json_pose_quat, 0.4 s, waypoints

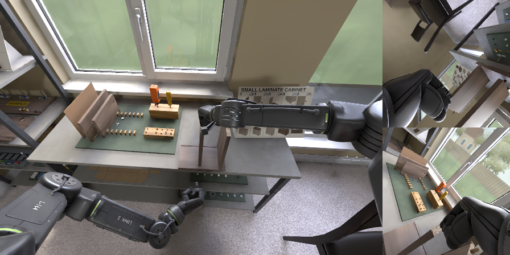R 565 -7 1064, 17 10 -98, 85 49 20, 0, tips 18 37 68, 14 40 104, 5 36 63, -8 34 56, -19 33 50. L 392 6 915, 100 -7 0, 7 99 13, 0, tips 18 -37 68, 15 -40 105, 5 -36 63, -8 -34 55, -19 -32 50. Base. Head 4 47. Camera 133 6 1510, 68 5 -73, 7 -100 0
{"right": {"position": [0.565, -0.007, 1.064], "rotation": [0.050, 0.496, 0.862, 0.087], "gripper": 0.000, "thumb": [0.018, 0.037, 0.068], "index": [0.014, 0.040, 0.104], "middle": [0.005, 0.036, 0.063], "ring": [-0.008, 0.034, 0.056], "little": [-0.019, 0.033, 0.050]}, "left": {"position": [0.392, 0.006, 0.915], "rotation": [0.705, 0.073, 0.705, 0.021], "gripper": 0.000, "thumb": [0.018, -0.037, 0.068], "index": [0.015, -0.040, 0.105], "middle": [0.005, -0.036, 0.063], "ring": [-0.008, -0.034, 0.055], "little": [-0.019, -0.032, 0.050]}, "base": [0.000, 0.000, 0.000], "head": [0.070, 0.820]}

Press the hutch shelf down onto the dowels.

{"right": {"position": [0.566, -0.008, 1.063], "rotation": [0.049, 0.496, 0.863, 0.087], "index": [0.014, 0.039, 0.105], "middle": [0.005, 0.036, 0.062], "ring": [-0.008, 0.034, 0.055]}, "left": {"position": [0.535, 0.072, 0.954], "rotation": [0.610, 0.097, 0.787, 0.002], "thumb": [0.018, -0.037, 0.067], "index": [0.015, -0.041, 0.105]}}
